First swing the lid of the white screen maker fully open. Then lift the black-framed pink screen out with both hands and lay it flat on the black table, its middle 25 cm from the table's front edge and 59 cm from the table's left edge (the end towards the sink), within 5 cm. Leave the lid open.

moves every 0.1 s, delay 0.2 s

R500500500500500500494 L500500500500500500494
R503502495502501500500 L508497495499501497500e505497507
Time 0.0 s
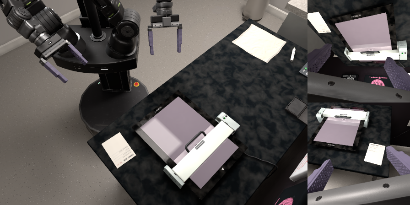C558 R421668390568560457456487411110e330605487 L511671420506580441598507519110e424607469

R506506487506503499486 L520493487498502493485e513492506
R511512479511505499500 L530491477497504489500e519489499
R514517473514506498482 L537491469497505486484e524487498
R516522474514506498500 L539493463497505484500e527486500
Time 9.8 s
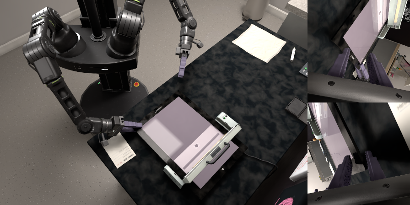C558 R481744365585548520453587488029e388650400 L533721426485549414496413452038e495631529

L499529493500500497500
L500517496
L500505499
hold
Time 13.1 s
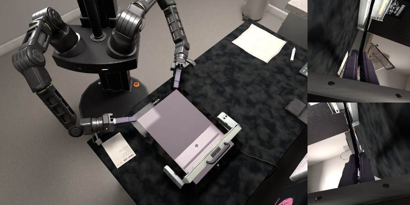C558 R476729370597511523487599508006e376658396 L526730416483513402508401486006e503668538

R471491530500499501500e483475506 L473491530e480465503
R473494528 L475493528
R475496525500499500500 L477495526
R478494522 L480493522500500500500
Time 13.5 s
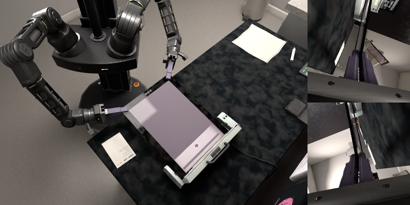C558 R466725381597507522490599511005e367651397 L515726428483509402510401489005e495657540

R485486514498499499500 L486486515499500499500
R492478507497499498500 L493478507497500498500
R496475503497499497500 L498476503497500498500
R498477501497499497500 L499477502497500498500
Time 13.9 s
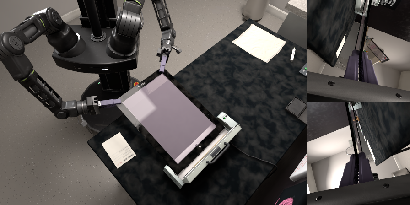C558 R458721389597507522490599511005e360644400 L508721436483510402509401489005e485649541

R498485500 L499485501
hold
hold
hold
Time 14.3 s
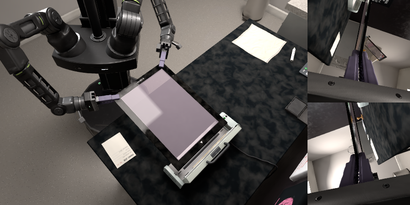C558 R458714390597506522492599509005e358638402 L507714436484508402507401491005e481642539

R507499508499497499500 L509499508499496500500
R515499516499495499500 L519499515500492499500
R523499524499492499500 L529499522500486499500
R527499530500489499500 L535500527500482498500
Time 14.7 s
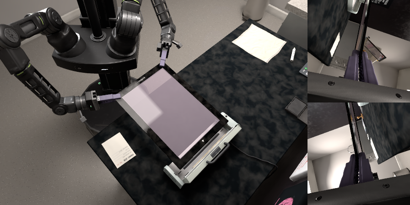C558 R460714392597506523492599509005e359638402 L509714438485508401507401491005e480642539

R531500534499488499500 L539500530500480498500
R532499536499488498500 L541499532501479498500
R532499537500488499500 L542499533501478498500
R532499537500488499500 L542500533501477498500
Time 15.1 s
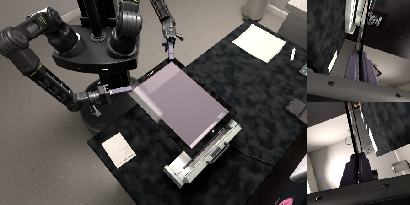C558 R473714404594504533493599509005e366640401 L523714450506509401507401491005e472641540

R533499536499488498500 L542500533500477498500e479505502
R533500536499488498500 L542499533500478497500
R532500537500487499500e537509504 L542499534501478498500e489502500
R532499537500488499500e537509506 L542499534501478498500e491502501
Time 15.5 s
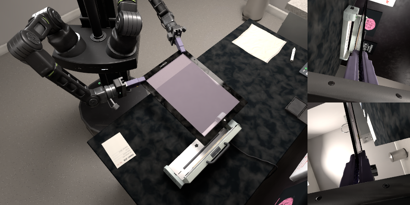C558 R489714419589503546493599508005e378643400 L540714465533510406507401491005e465642541

R533499536499490499500e534509507 L541500535500483499500
R534500537499492499500e532510508 L541499536500488499500
R534500538e531510509 L542499535499492499500
R534500537 L542499534499494499500
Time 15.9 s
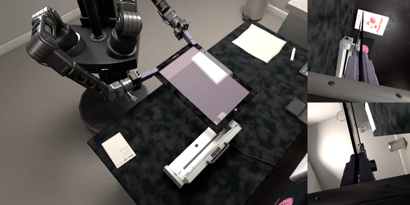C558 R504714434583502555492599509005e392647402 L557714480553512416508401491005e464642541

R536499534 L544498531
R540498529 L547497527
R543498521500497500500 L550497519500496500500
R545499514501497501500 L552499512501496501500
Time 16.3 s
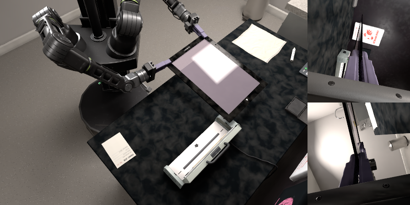C558 R522713448583502556492599508005e404652406 L574713494555512417508401491005e473647542

R543506510502497502500 L549505508502496502500
R537514508503497503500 L544513507503496502500
R526520507503498503500 L533520505504496503500
R515523505503498503500 L522523503503496503500e520513495
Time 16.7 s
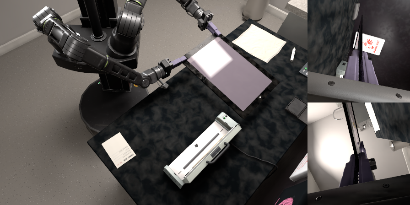C558 R542715454582502557489599512005e418659414 L594715500554516418511401487005e489653541

R506522503 L512522502502496501500
R500520502499498501526 L506519501501496500526
R497518503494497504500 L503518501504497502500
R496519504489495508500 L502518501508497504500
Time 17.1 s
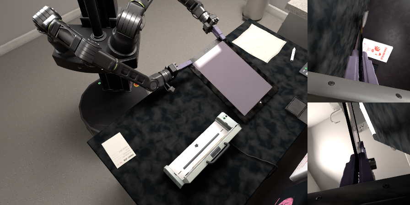C558 R549725455582503557485597517005e426670421 L602725501554522419515403483005e498659539

R495523504486495511500 L501519501511497506500
R496522503485495513500 L499518501511499507500
R498519502485496512500 L497520501511500507500
R498522502487497511500 L497522501510500506500
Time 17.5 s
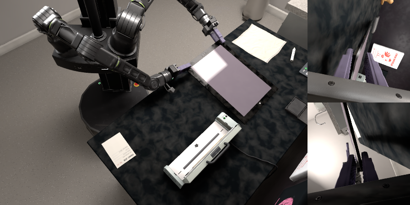C558 R548734457578519559475597501019e428669423 L602733502554534423521406473030e500658538

R497521501489498510500 L498520501509500505500
R497517500490499508500 L498516502508500504500
R494510498492499506500 L495510505506500503500
R491504495494500504500 L493503507504500503500
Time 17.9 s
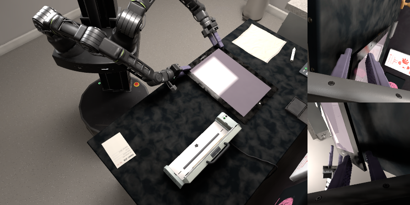C558 R547743457571542556461590482031e433663430 L602743503550549429529413461031e504655535

R493501495497500502500 L495500505503500502500
hold
hold
hold
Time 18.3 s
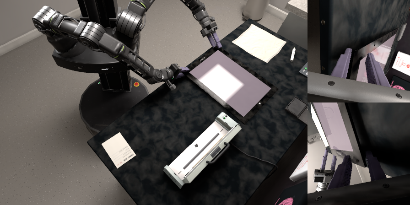C558 R545745456569549553457587476030e433658432 L600745505548555432532416456031e504652534

R494500497 L496498504
R490500493 L492498509
R487500490 L490499512
R486500490e496494496 L491499512e498500501
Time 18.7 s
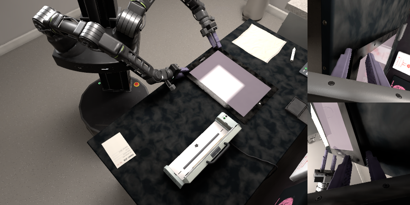C558 R544745455569549553457587476030e433658431 L599745506548555432532416456031e504652534

R485500489 L490498513
R484498488500500501515 L488496515500500500515
R482490486 L487489516
R483480487500500500540 L488480516500500500540
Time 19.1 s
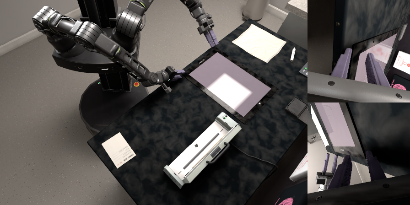C558 R538745451569549553457587476030e430655428 L595744512548555432532416456031e502652535

R486470490500500500540 L490471513500500500540
R489465492500499500540 L491466510500500500540
R492467494500499500540 L494467507500500500540
R495475497500500500540 L496474504500500500540
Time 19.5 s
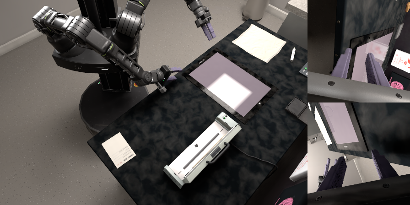C558 R532735446569550553456587476058e424646425 L590735519549555432533416456031e497646536

R497486499500500500538 L497485502499501500540
L499495500499501499540
L500499499500500499540
L499499499500500500540
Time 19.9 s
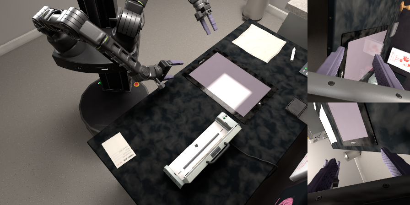C558 R530726444569550553456586475094e421638426 L588726521548555432532416456065e494640534

L499499500500500500532
hold
hold
L499499499
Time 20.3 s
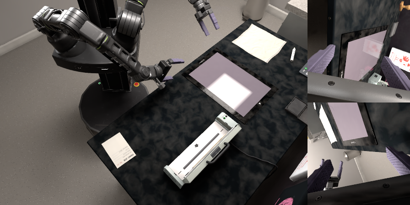C558 R530726444569550553456587475110e421638426 L589726520549555432532416456101e494640534

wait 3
R499499499 L499499499
hold
hold
L499499499
Le504498497
hold
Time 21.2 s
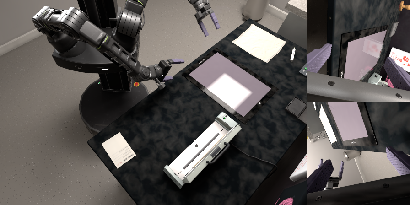C558 R530726444569550553456587475110e421638426 L589726520549555432532416456110e494640534

hold
hold
hold
hold
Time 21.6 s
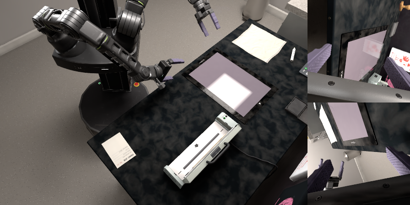C558 R530726444569550553456587475110e421638426 L589726520549555432532416456110e495639534

hold
hold
hold
hold
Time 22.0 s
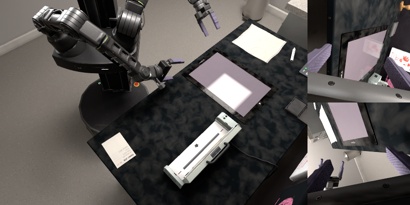C558 R530726444569550553456587475110e421638426 L589726520549555432532416456110e495639534

hold
hold
hold
hold
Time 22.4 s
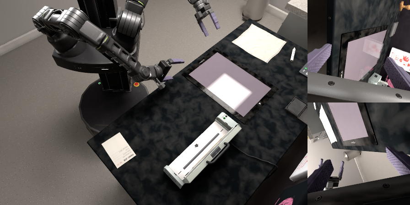C558 R530726444569550553456587475110e421638426 L589726520549555432532416456110e495639534

done
